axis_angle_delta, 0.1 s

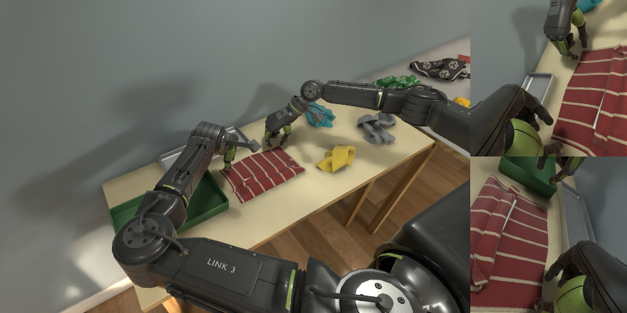R 599 -74 814, -1 1 -100, 34 94 1, 14, tips 15 26 124, 15 67 125, 7 44 74, -10 40 66, -21 39 59. L 559 131 874, -1 0 -100, -72 69 1, 13, tips 15 -27 125, 15 -67 125, 6 -44 74, -10 -40 66, -22 -39 60. Base. Camera 53 390 1515, 59 -32 -74, -50 -87 -2

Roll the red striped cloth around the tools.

right position: 0.0 0.0 0.1; rotation: -0.02 0.08 1.00 0.8; gripper: 1.4; thumb: 0.0 0.0 0.0; index: 0.0 0.0 0.0; middle: 0.0 0.0 0.0; ring: 0.0 0.0 0.0; little: 0.1 0.0 0.0
left position: 0.5 -0.1 -0.2; rotation: -0.01 0.03 -1.00 2.9; gripper: 1.4; thumb: 0.0 0.0 0.0; index: 0.0 0.0 0.0; middle: 0.0 0.0 0.0; ring: 0.0 0.0 0.0; little: 0.0 0.0 0.0
base: 0.0 0.0 0.0
